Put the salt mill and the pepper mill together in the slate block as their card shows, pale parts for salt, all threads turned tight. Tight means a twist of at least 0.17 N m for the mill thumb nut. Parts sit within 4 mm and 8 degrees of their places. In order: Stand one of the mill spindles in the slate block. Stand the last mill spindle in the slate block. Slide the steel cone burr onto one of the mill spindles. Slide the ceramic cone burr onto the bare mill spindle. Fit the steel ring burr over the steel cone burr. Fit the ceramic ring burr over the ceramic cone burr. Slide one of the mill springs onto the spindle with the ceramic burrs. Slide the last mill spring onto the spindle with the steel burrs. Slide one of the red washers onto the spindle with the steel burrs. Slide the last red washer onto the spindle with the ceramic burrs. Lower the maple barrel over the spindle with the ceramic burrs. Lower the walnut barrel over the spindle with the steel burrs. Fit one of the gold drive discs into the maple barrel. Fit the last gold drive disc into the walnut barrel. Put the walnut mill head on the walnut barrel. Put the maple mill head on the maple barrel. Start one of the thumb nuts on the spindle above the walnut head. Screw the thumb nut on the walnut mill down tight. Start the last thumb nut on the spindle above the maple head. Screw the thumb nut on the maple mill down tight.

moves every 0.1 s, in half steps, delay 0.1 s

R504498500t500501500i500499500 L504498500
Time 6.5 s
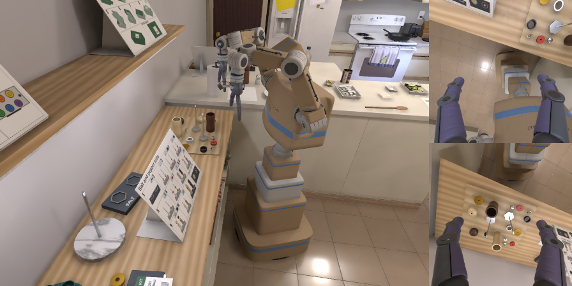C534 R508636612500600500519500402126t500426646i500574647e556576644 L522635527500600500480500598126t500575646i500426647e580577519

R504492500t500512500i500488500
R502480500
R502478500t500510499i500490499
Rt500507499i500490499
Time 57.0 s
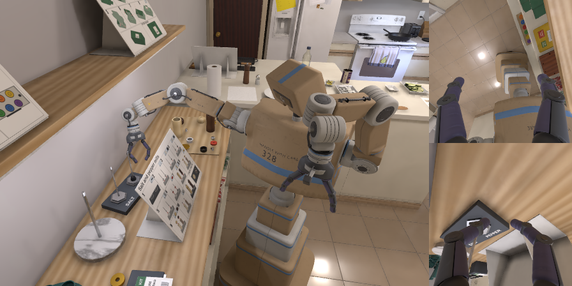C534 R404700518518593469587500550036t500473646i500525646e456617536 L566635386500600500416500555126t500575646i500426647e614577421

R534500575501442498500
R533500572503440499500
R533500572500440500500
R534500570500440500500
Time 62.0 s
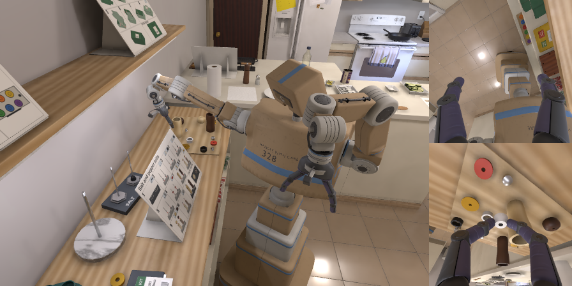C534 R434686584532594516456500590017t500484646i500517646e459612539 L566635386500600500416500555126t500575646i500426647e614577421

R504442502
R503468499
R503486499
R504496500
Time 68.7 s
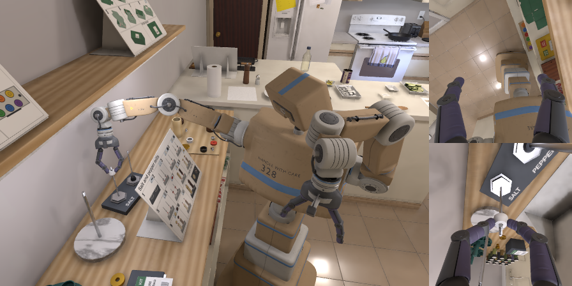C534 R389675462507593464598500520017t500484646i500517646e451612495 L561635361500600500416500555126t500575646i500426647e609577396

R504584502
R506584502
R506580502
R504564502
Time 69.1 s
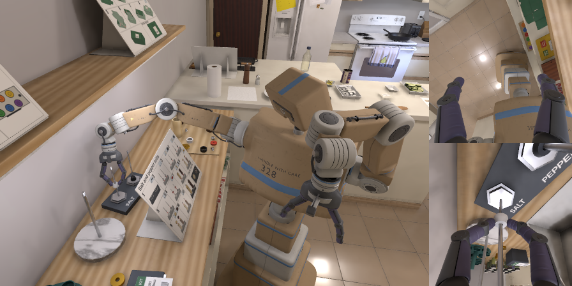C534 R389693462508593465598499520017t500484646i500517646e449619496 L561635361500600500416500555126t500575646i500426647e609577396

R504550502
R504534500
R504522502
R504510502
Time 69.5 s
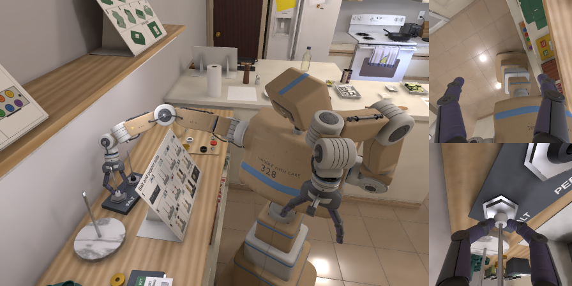C534 R389705462508593465598499520017t500484646i500517646e447625496 L561635361500600500416500555126t500575646i500426647e609577396

hold
hold
hold
R504498502502502501500t500504498i500494498
Rt500499500i500499500
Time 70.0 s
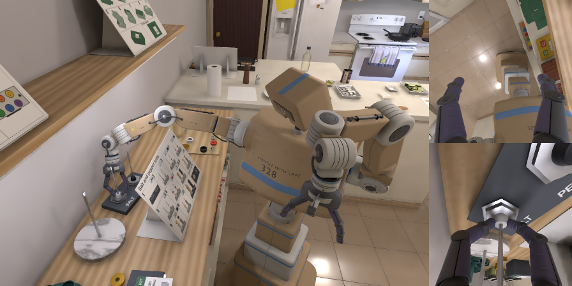C534 R389707462507593464598500520017t500484646i500517646e446626497 L561635361500600500416500555126t500575646i500426647e609577396

Rt500498500i500502500
R506496500t500496500i500504500
R506484500500498500500t500488500i500511500
R506468500t500480500i500519500
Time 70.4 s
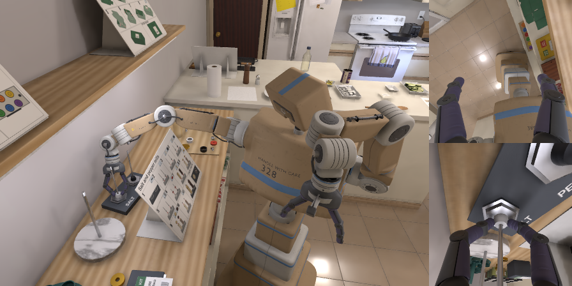C534 R389707462507593465598500519021t500481646i500519646e447626496 L561635361500600500416500555126t500575646i500426647e609577396

R506444500t500486500i500513500
R506422500t500494500i500507500
R504400500
R504388502
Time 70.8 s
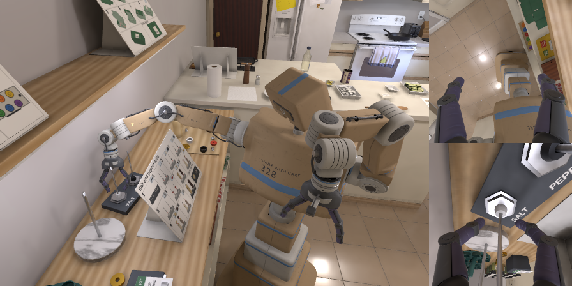C534 R389697462507593465598500520053t500464646i500535646e448620497 L561635361500600500416500555126t500575646i500426647e609577396

R504378500500500500500
R507380503e512472477
R511388511
R518396525
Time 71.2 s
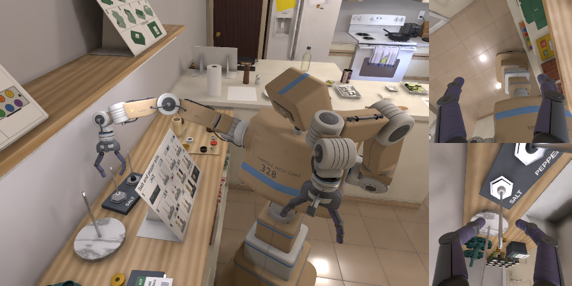C534 R389675462506593465598501519053t500465646i500535646e451611495 L561635361500600500416500555126t500575646i500426647e609577396

R532432559500494500500
R544468589498488499500
R550492605497486497500
R551498607499484497500
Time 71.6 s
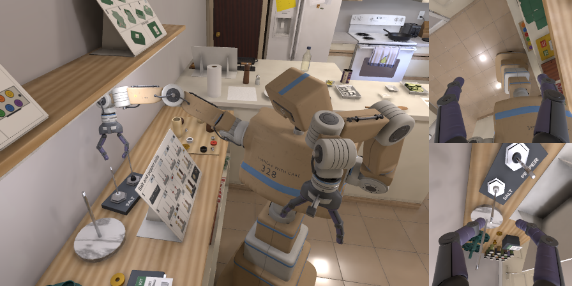C534 R393660473507593464597501523053t500465646i500535646e457602501 L561635361500600500416500555126t500575646i500426647e609577396

R552500606499482497500
R550498605499480497500
R551498607497478497500
R552500606497476497500
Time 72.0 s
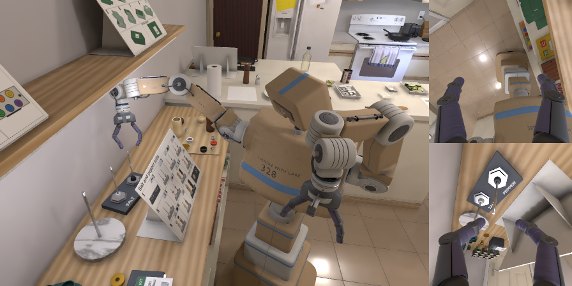C534 R403660494513592463594501534053t500465646i500535646e463597514 L561635361500600500416500555126t500575646i500426647e609577396

R557500603499476497500
R561498599499476497500
R569496595497474497500
R574498589497474497500
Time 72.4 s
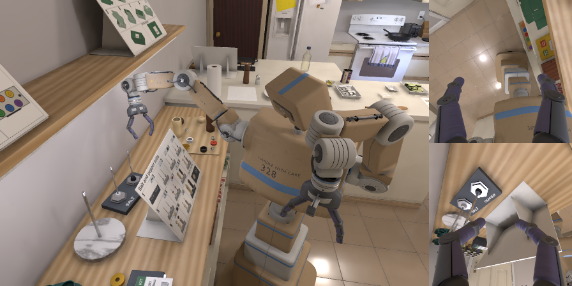C534 R414661515520591463588501548053t500465646i500535646e468596522 L561635361500600500416500555126t500575646i500426647e609577396

R581498583497472497500
R587498577497472497500
R593498573500472496500
R596498567500472496500
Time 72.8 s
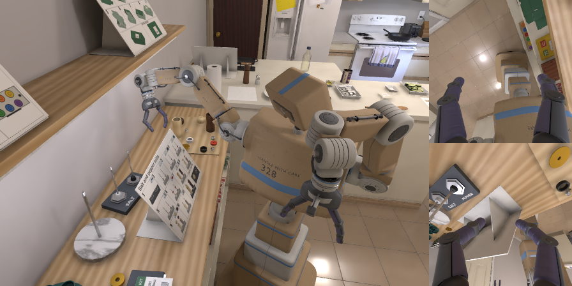C534 R429661532528589464577501563053t500465646i500535646e475592528 L561635361500600500416500555126t500575646i500426647e609577396

R600498562498472495500
R599498558498474495500
R604500558498474495500
R604502558500474496500
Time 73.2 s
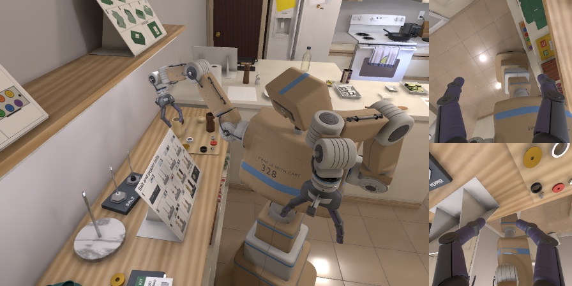C534 R446661543535588467567501575053t500465646i500535646e481587527 L561635361500600500416500555126t500575646i500426647e608577396

R599514553500474496500
R594530551500476496500
R582556547500478496500
R567576538500478496500e454532496
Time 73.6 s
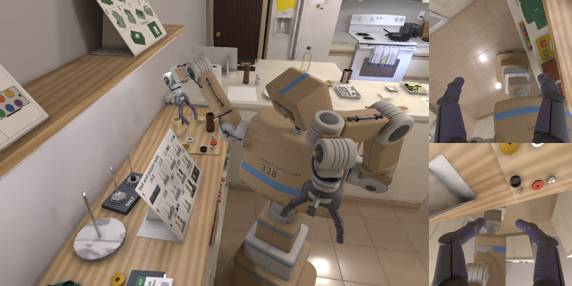C534 R469665556543586473551501586053t500465646i500535646e481585523 L561635361500600500416500555126t500575646i500426647e608577396

R548596526500478496500e448544505
R528606516500480496500
R514610508502484496500
R506604502501486498500
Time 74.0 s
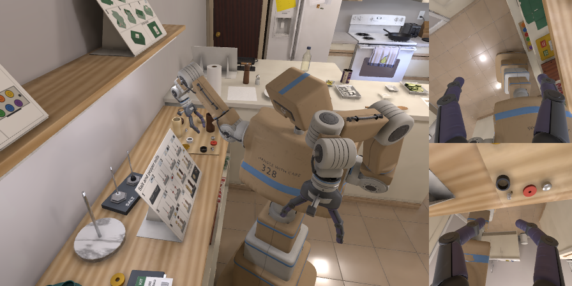C534 R479683562549584478539501592053t500465646i500535646e472593525 L561635361500600500416500555126t500575646i500426647e608577396

R504588500503490499500
R503562499
R503532499502498501500
R502510501
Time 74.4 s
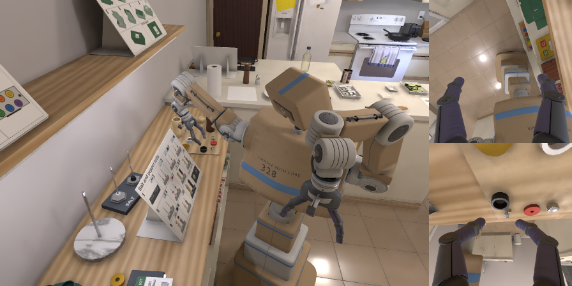C534 R479700562552584482533500594053t500465646i500535646e464604528 L561635362500600500416500555126t500575646i500426647e608577396

hold
hold
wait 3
R500498500
hold
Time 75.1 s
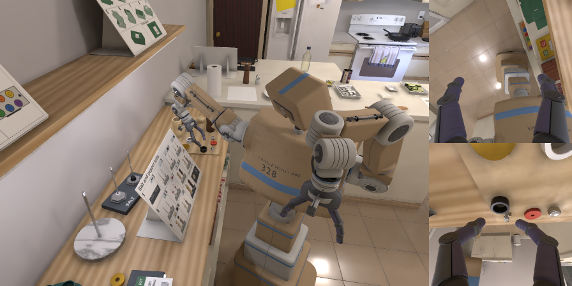C534 R479703562552584482532500595053t500465646i500535646e464605528 L561635361500600500416500555126t500575646i500426647e608577396

hold
hold
R507512499
R510528497
R512540496
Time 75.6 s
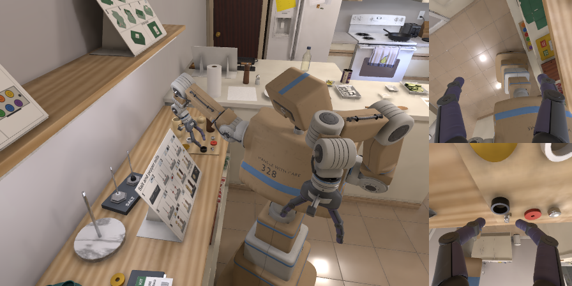C534 R479704562552584483532500595053t500465646i500535646e464606528 L561635361500600500416500555126t500575646i500426647e608577396

R510542497
R510534497
R507522499
R504510500
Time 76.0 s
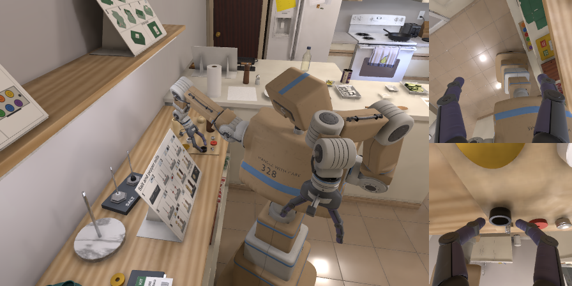C534 R481713561552584482532500595053t500465646i500535646e462611531 L561635362500600500416500555126t500575646i500426647e608577396

hold
R502498501
hold
Rt500505500i500496500
R504498500
Ri500495500
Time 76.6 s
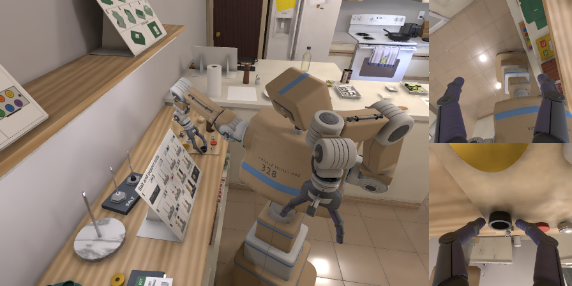C534 R481714561552584482532500595051t500466646i500534646e462612531 L561635361500600500416500555126t500575646i500426647e608577396

Rt500505500i500496500
R502498501i500496500
Rt500505500i500496500
Rt500499500i500496500
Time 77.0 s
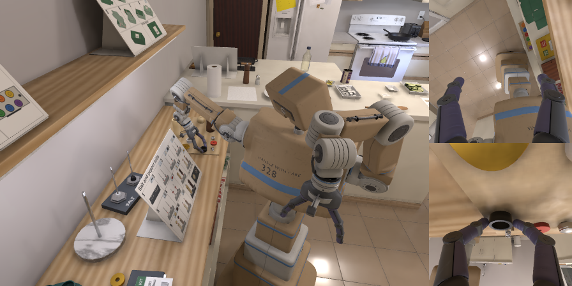C534 R481714561552584482532500595040t500472646i500529646e462612531 L561635361500600500416500555126t500575646i500426647e608577396

Rt500503499
Rt500508498i500489497
Rt500514496i500483495
Ri500482494
Rt500514496i500481494
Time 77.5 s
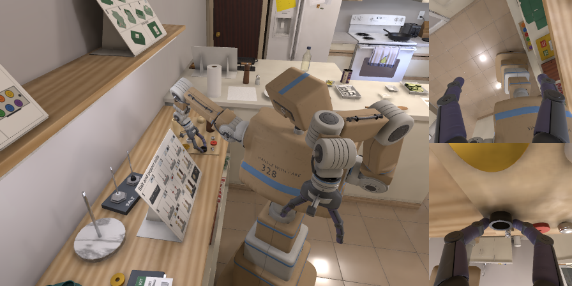C534 R481714561552584482532500595036t500474646i500527646e462612531 L561635361500600500416500555126t500575646i500426647e608577396

hold
hold
R504482502
R504464502
R504438502500506500500
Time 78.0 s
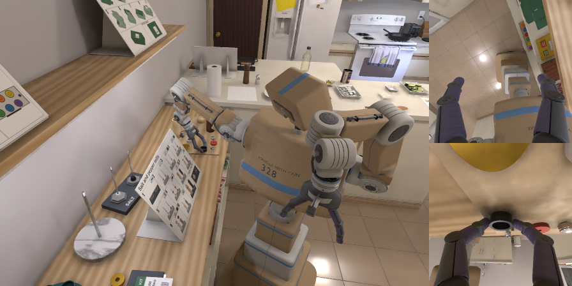C534 R481714561552584482532500595036t500474646i500527646e462611531 L561635362500600500416500555126t500575646i500426647e608577396

R502414501500512500500
R504394502500520500500
R504386502498526499500
R497384501498532499500
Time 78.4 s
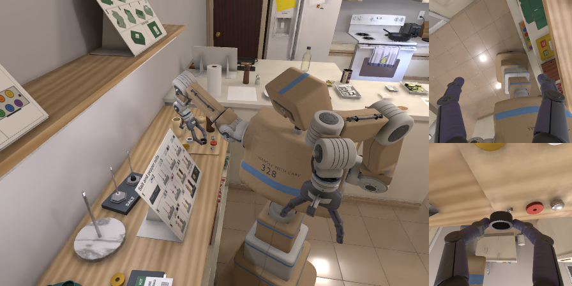C534 R481698561550584479539499592036t500475646i500527646e467601528 L561635361500600500416500555126t500575646i500426647e608577396

R489384500498536499500
R476386495498540499500
R461394489498542499500
R441410480498544499500
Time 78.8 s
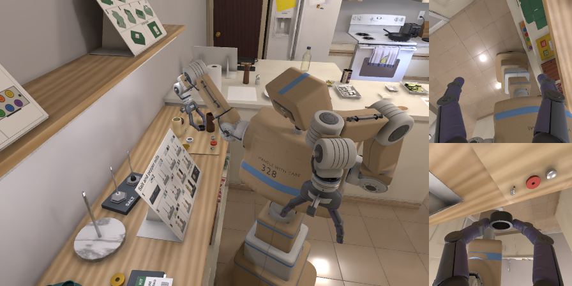C534 R478675560543584468560500580035t500475646i500527646e480589529 L561635361500600500416500555126t500575646i500426647e608577396

R424428475498546499500
R410450472498548499500
R401468468498550499500
R400484464498550499500
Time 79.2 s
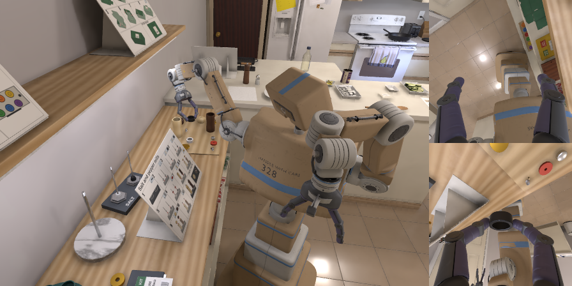C534 R463660556531584456582500557035t500475646i500527646e489588535 L561635361500600500416500555126t500575646i500426647e608577396

R400492459499552502500
R400496453499552502500
R402498445499552502500
R408498434499550502500
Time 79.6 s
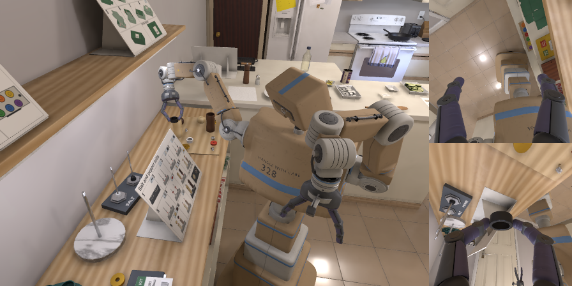C534 R442658547514584448597499525035t500475646i500527646e488592540 L561635361500600500416500555126t500575646i500426647e608577396

R417498427499550502500
R424498417499548502500
R432496412499546502500
R439496406501544503500
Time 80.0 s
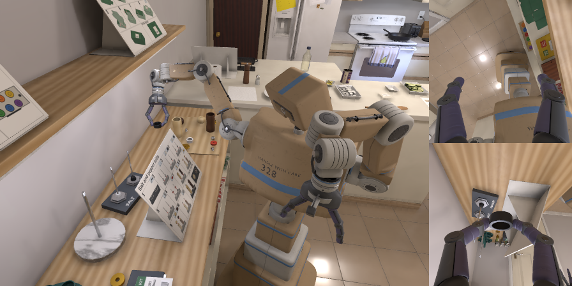C534 R424658533496584446600499491035t500475646i500527646e488595542 L561635361500600500416500555126t500575646i500426647e608577396

R446498400501542503500
R448498394499540502500e485524511
R450496395499536502500
R453496399499532502500
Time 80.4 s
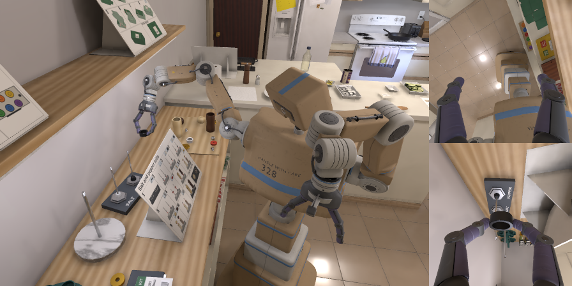C534 R411658513480584450593500462035t500475646i500527646e487597544 L561635361500600500416500555126t500575646i500426647e608577396

R456496402499526502500
R466500419499518502500
R476504443499512502500
R487504469
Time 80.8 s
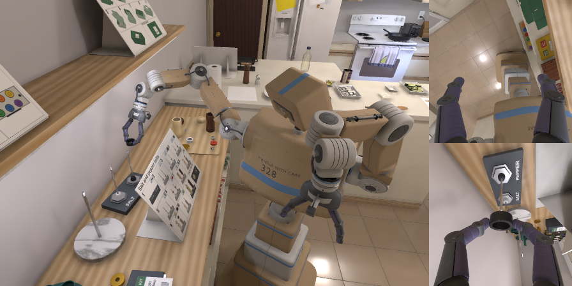C534 R402658494471584455584500446035t500475646i500527646e480599540 L561635361500600500416500555126t500575646i500426647e608577396

hold
R503496499
hold
hold
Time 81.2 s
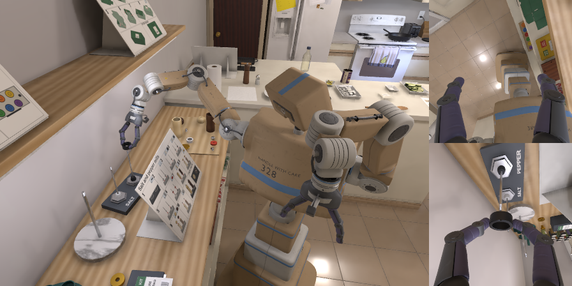C534 R400659490470584455583500444035t500475646i500527646e478599539 L561635362500600500416500555126t500575646i500426647e609577396

hold
R500512500
R498532499
R498554499
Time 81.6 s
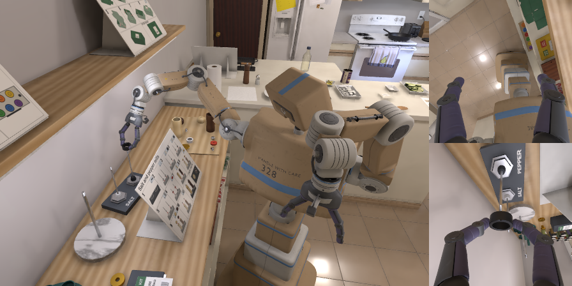C534 R399661490469584455583500444035t500475646i500527646e477600539 L561635361500600500416500555126t500575646i500426647e608577396

R502568501
R504576502
R504578500
R504578500
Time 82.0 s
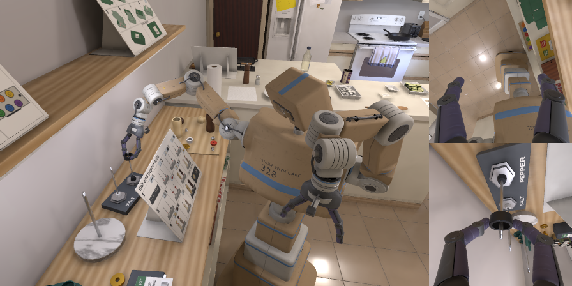C534 R399676490470584455583500444035t500475646i500527646e474607542 L561635362500600500416500555126t500575646i500426647e608577396

R504580500
R504578502
R504576502
R504564502
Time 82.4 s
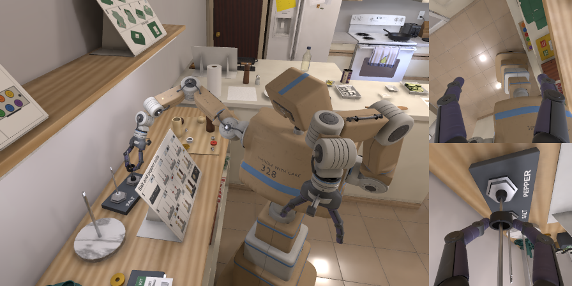C534 R399693490470584455583500444035t500475646i500527646e470615544 L561635361500600500416500555126t500575646i500426647e608577396

R504552502
R504534502
R504524502
R504520502
